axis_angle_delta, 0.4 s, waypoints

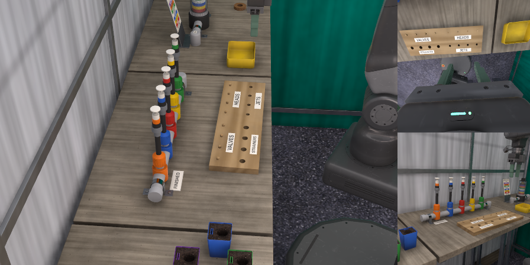R 470 38 283, 0 0 -100, 45 -90 0, 50. Base. Camera -189 1369 1063, 43 -66 -62, -84 -53 -1

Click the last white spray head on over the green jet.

done
